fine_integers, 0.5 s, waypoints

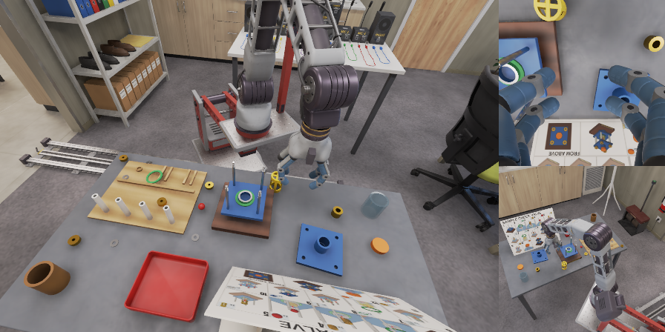R 783 -102 974, 0 -1 -100, 57 82 -1, 53, tips 18 -34 146, 18 34 146, -18 34 146, -18 -34 146. Base. Camera 1062 -397 1422, -60 31 -73, 43 90 4
78286,-10169,97388,-9324,-29978,111,5252,1812,-3410,14622,1842,3442,14619,-1842,3400,14627,-1842,-3414,14626,0,0,0

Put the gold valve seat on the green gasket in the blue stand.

85253,3467,86129,-9332,-29975,76,5279,1800,-3424,14616,1842,3457,14632,-1842,3343,14645,-1842,-3364,14636,-9,-12,-1
